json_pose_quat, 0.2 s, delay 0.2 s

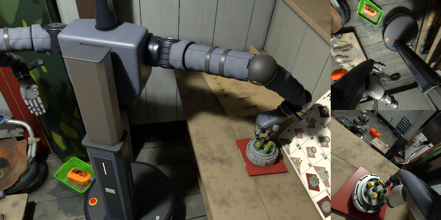R 61 -621 894, 1 -1 -100, -32 95 -1, 9, tips 15 30 124, 15 64 125, 6 44 71, -10 40 63, -21 39 58. L 12 376 912, -63 -77 -9, -1 -11 99, 96, tips 15 12 123, 21 -106 124, 4 -106 125, -13 -107 122, -28 -104 102. Base. Camera -802 -437 1798, 70 19 -69, 25 -97 -1
{"right": {"position": [0.061, -0.621, 0.894], "rotation": [0.002, -0.163, 0.987, -0.005], "gripper": 0.009, "thumb": [0.015, 0.030, 0.124], "index": [0.015, 0.064, 0.125], "middle": [0.006, 0.044, 0.071], "ring": [-0.010, 0.040, 0.063], "little": [-0.021, 0.039, 0.058]}, "left": {"position": [0.012, 0.376, 0.912], "rotation": [0.629, 0.703, -0.225, -0.244], "gripper": 0.096, "thumb": [0.015, 0.012, 0.123], "index": [0.021, -0.106, 0.124], "middle": [0.004, -0.106, 0.125], "ring": [-0.013, -0.107, 0.122], "little": [-0.028, -0.104, 0.102]}, "base": [0.000, 0.000, 0.000]}

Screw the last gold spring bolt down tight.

{"right": {"position": [0.061, -0.620, 0.894], "rotation": [0.002, -0.528, 0.849, -0.003], "middle": [0.006, 0.043, 0.074], "ring": [-0.010, 0.040, 0.066], "little": [-0.021, 0.039, 0.059]}, "left": {"position": [0.011, 0.377, 0.912]}, "base": [0.000, 0.000, 0.001]}
